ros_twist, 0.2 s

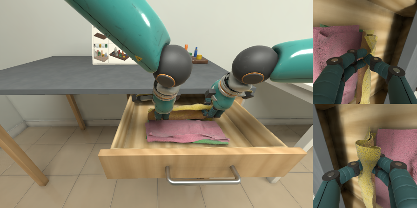R 579 -188 808, 58 1 -82, -82 -1 -58, 0, tips 0 -6 143, 12 7 145, -12 7 145. L 555 -11 813, 58 7 -81, 81 9 58, 0, tips 0 7 146, 12 -4 146, -12 -4 147. Base. Head 0 32. Camera 198 0 1061, 85 0 -52, 0 -100 0

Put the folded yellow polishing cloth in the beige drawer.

right_twist: {linear: {x: -0.083, y: -0.002, z: -0.064}, angular: {x: 0.00, y: 0.18, z: 0.00}}
right_gripper: {position: 0.000}
right_thumb: {thumb_x: 0.000, thumb_y: 0.000, thumb_z: 0.000}
right_index: {index_x: 0.000, index_y: 0.000, index_z: 0.000}
right_middle: {middle_x: 0.000, middle_y: 0.000, middle_z: 0.000}
left_twist: {linear: {x: -0.091, y: -0.002, z: -0.064}, angular: {x: -0.03, y: 0.22, z: 0.00}}
left_gripper: {position: 0.000}
left_thumb: {thumb_x: 0.000, thumb_y: 0.000, thumb_z: 0.000}
left_index: {index_x: 0.000, index_y: 0.000, index_z: 0.000}
left_middle: {middle_x: 0.000, middle_y: 0.000, middle_z: 0.000}
cmd_vel: {linear: {x: 0.000, y: 0.000}, angular: {z: 0.00}}
head: {pan: 0.00, tilt: 0.00}
